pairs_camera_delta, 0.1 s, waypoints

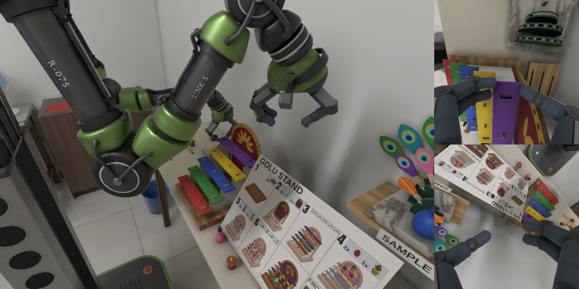R 140 -42 451, 12 64 76, -94 -16 29, 46, tips 0 -32 129, 12 31 130, -12 31 130. L 21 -25 960, 0 84 54, 89 -24 39, 38, tips 0 29 130, 12 -23 129, -12 -29 130. Base. Camera 666, -1 -86 -51

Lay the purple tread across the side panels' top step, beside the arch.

R: position x=+0 y=+0 z=+0 rotation rx=-0.1 ry=-0.1 rz=-0.1 grip=+1 thumb thumb_x=+0 thumb_y=+0 thumb_z=+0 index index_x=+0 index_y=+0 index_z=+0 middle middle_x=+0 middle_y=+0 middle_z=+0 | L: position x=-7 y=-29 z=-2 grip=+2 thumb thumb_x=+0 thumb_y=+0 thumb_z=+0 index index_x=+0 index_y=-4 index_z=+1 middle middle_x=+0 middle_y=+1 middle_z=+0 | base forward=+0 left=+0 turn_left=+0.0
